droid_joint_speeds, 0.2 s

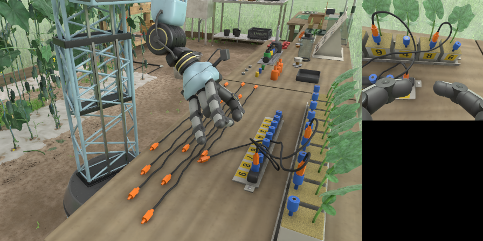R joints 4 60 -12 113 -28 -50 94, 815 -97 172, 78 13 -61, 28 -95 16, 31, tips 0 -28 158, 30 125 157, 0 26 160, -30 125 157. Torso joints 756. Base. Camera 1194 -622 495, -66 60 -45, 67 74 1

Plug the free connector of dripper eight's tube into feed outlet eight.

[-0.09, -0.05, -0.24, -0.06, -0.82, 0.27, -0.20, 0.80, 0.000, 0.000, 0.000, 0.000, 0.000, 0.000, 0.000, 0.000, 0.000, 0.000, 0.000, 0.000, -0.003, 0.000, 0.000, 0.00]
